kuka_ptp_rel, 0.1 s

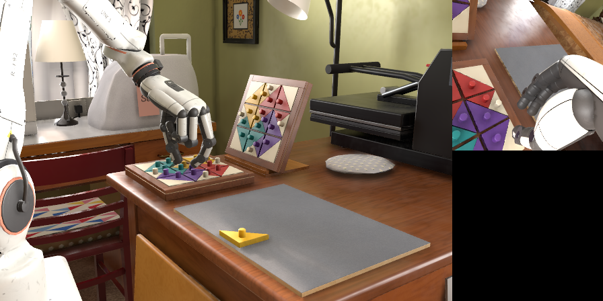R joints -52 15 100 -66 92 88, 484 322 89, 2 -2 -100, 65 -76 2, 29, tips 22 42 176, 34 91 178, 9 92 178, -14 57 93, -30 55 84. Torso joints 370. Camera 89 -664 371, 44 87 -24, 89 -45 0

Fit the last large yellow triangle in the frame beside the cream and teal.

PTP_REL {A1 1.74, A2 -3.15, A3 4.01, A4 0.20, A5 -2.12, A6 0.19}
GRIP(29.1)
